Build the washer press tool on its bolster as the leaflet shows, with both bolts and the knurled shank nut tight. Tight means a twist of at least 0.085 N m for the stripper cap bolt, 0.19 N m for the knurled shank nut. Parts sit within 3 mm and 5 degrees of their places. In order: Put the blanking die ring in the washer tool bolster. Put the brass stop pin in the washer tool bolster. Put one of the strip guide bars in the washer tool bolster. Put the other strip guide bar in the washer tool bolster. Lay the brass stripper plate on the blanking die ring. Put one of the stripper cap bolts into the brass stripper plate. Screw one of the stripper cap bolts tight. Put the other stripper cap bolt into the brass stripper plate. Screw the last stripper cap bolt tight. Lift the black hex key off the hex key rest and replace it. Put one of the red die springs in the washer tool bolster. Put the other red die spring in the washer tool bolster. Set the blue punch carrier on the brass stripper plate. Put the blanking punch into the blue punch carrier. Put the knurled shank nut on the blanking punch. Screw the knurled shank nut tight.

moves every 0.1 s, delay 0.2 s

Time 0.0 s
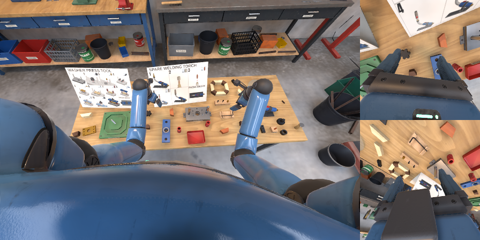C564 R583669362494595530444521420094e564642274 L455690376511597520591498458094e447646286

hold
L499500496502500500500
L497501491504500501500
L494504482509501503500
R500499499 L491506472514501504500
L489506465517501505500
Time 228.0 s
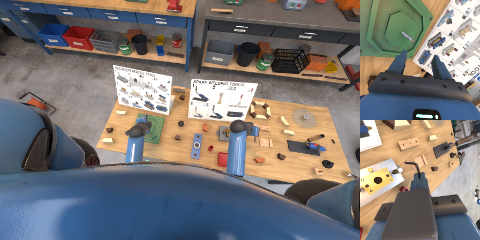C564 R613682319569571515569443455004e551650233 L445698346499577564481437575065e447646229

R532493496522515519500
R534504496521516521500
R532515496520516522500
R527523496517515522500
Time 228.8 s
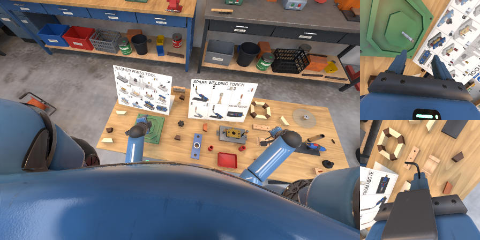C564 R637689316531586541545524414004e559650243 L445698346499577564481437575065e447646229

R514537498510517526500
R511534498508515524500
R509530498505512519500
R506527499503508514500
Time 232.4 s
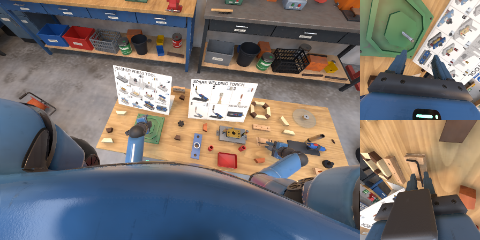C564 R647721311498584555486554417020e578646249 L445698346499577564481437575065e447646229

R500500500
hold
hold
hold
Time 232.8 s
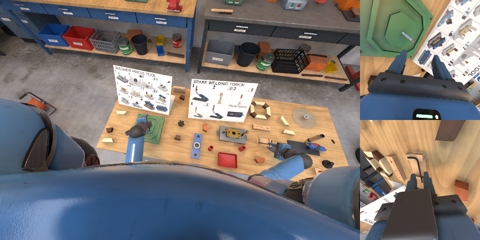C564 R647718309498584555486554417020e577646248 L445698346499577564481437575065e447646229

R500493500500500500534
R500486501
R499478502499497498500
R498472505499493494500
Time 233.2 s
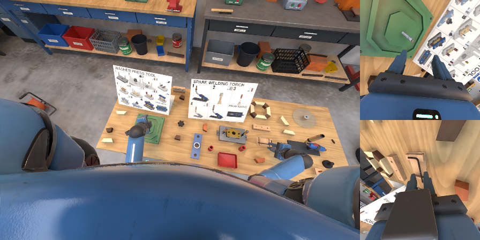C564 R647715309498584555486554417020e576647248 L445698346499577564481437575065e447646229

R497471510499486488500
R495474514498480482500
R494479516497475478500
R493484518496473476500
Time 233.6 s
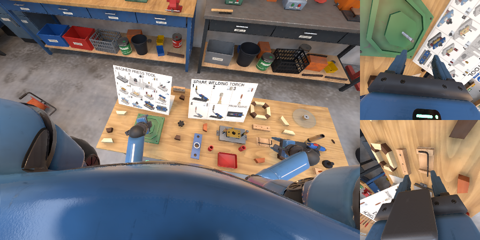C564 R646705311500585553501553415054e573647248 L445698346499577564481437575065e447646229

R492485519495471475500
R490484519493469474500
R488484519492468474500
R486485518491467474500
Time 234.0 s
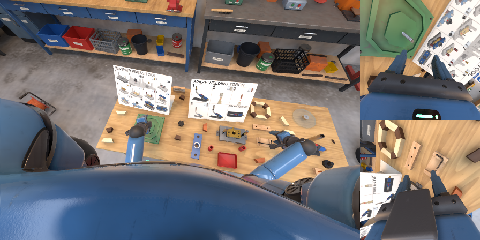C564 R643696320512586549559534427054e568648249 L445698346499577564481437575065e447646229

R484487516489467475500
R481489514488468475500
R478492509488468476500
R476496504487468476500
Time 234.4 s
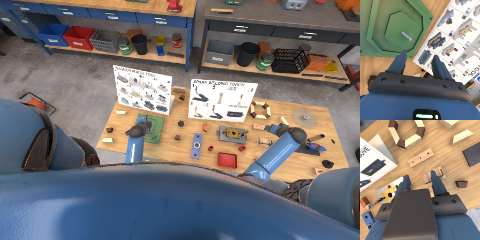C564 R636690328523587544593493465054e563649249 L445698346499577564481437575065e447646229

R476501498485468477500
R476505492484468477500
R478508488483468478500
R479510486481469479500
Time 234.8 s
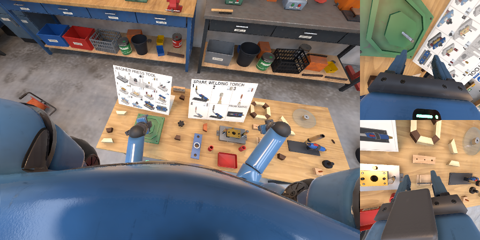C564 R626689329534586539588457518054e556650242 L445698346499577564481437575065e447646229

R481512484480469479500
R483513482480469480500
R485513482480471482500
R486513482480473483500
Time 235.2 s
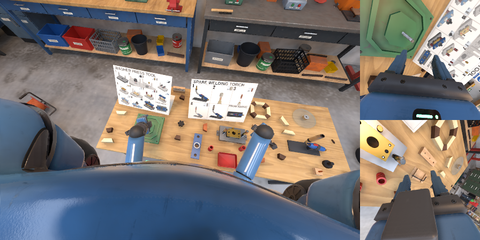C564 R616694322544583533550447568054e550650233 L445698346499577564481437575065e447646229

R486513481478472483500
R486514481476471483500
R488513482477474484500
R490512484480478487500
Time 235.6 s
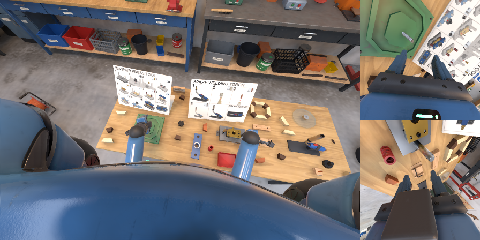C564 R610699314553580527501468595054e547649224 L445698346499577564481437575065e447646229

R492509488485484491500
R495505492490490495500
R498502496495495498500
hold
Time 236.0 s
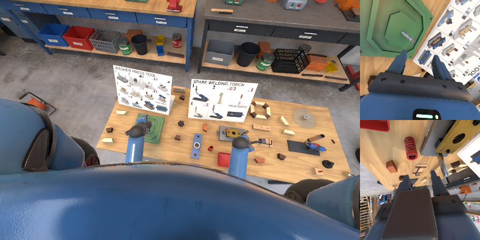C564 R606704308560577523470495595054e547648220 L445698346499577564481437575065e447646229

hold
R500504500501500500492
R501509500
R501515499
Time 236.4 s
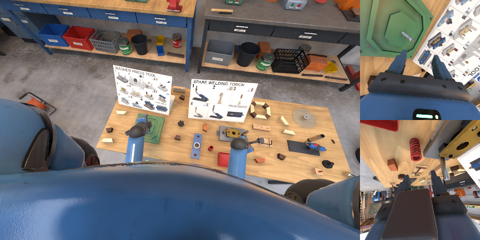C564 R606705307560577522465500594054e547648219 L445698346499577564481437575065e447646229

R501518498
R501519499
R501517499
R500515499
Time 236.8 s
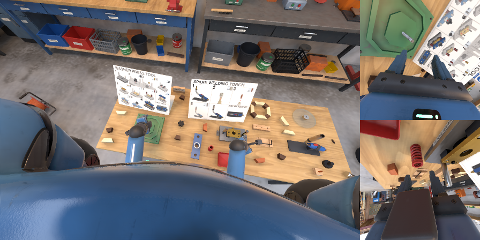C564 R606712307560577522465500594046e547648220 L445698346499577564481437575065e447646229

R499514499
R500510500
R500506500
hold
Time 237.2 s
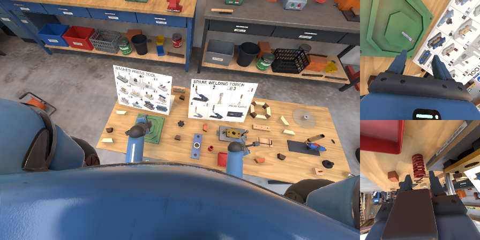C564 R606718306560577522465500594046e547648221 L445698346499577564481437575065e447646229

hold
hold
R500500500
R500500500500501500460
R500500500500501500460
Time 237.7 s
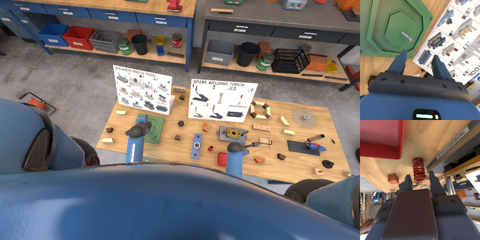C564 R606719306560577522465500594046e547648222 L445698346499577564481437575065e447646229

R500500500500500500460
hold
R500500500500500500461
hold
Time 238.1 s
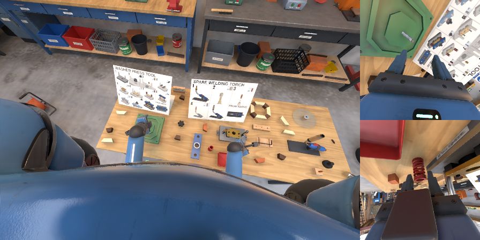C564 R606720306560577522466500594029e547648222 L445698346499577564481437575065e447646229

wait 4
R500493500
R500485500
R500476499
R500467499
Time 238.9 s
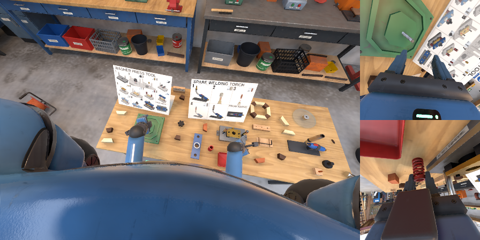C564 R606718307560577522466500594029e547648221 L445698346499577564481437575065e447646229

R500457500
R501452502
R502458507500499500500
R503468514500497500500
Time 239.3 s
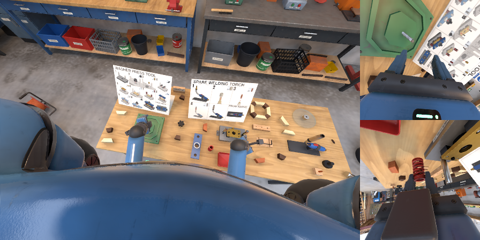C564 R606704306560577522466500594029e546647218 L445698346499577564481437575065e447646229

R506479526500494500500
R508489537500492500500
R508497539500492500500
R506501535500493500500
